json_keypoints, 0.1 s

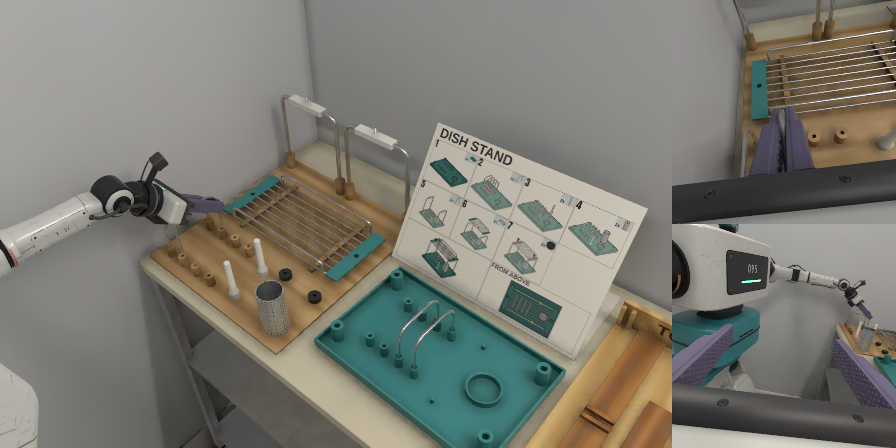R 340 -246 247, -34 94 -7, 94 34 -2, 128. L 578 670 108, 76 18 -62, 23 -97 0, 6. Base. Camera 261 -365 990, 38 63 -68, 83 -56 -7
{"right": {"points": [381.0, -358.1, 255.4, 270.6, -270.7, 248.7, 409.7, -220.4, 245.4]}, "left": {"points": [486.5, 648.1, 182.5, 580.6, 657.2, 107.6, 574.7, 682.1, 107.6]}, "base": [0.0, 0.0, 0.000]}

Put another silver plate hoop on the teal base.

{"right": {"points": [381.1, -358.0, 255.2, 270.7, -270.7, 248.6, 409.9, -220.4, 245.3]}, "left": {"points": [497.4, 624.1, 205.6, 591.0, 635.8, 130.6, 586.2, 655.7, 130.6]}}
